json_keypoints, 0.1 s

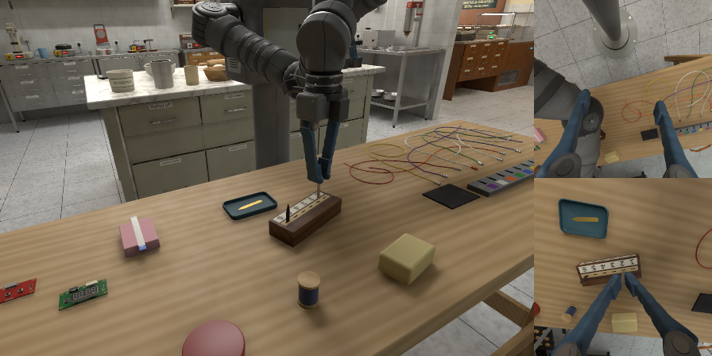R 631 -282 947, 0 0 -100, -26 97 0, 7. L 340 -15 1124, 0 0 -100, 47 88 0, 124. Camera 1061 -654 1217, -77 45 -44, 52 86 -3
{"right": {"points": [631.0, -282.2, 1066.9, 634.4, -295.5, 946.9, 627.2, -269.0, 946.9]}, "left": {"points": [340.0, -15.3, 1244.4, 374.1, 48.0, 1124.3, 305.8, -78.8, 1124.5]}}

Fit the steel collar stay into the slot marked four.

{"right": {"points": [634.3, -294.1, 1075.7, 636.6, -303.9, 955.7, 631.4, -284.6, 955.7]}, "left": {"points": [340.0, -15.3, 1244.4, 374.1, 47.9, 1124.3, 305.8, -78.8, 1124.5]}}
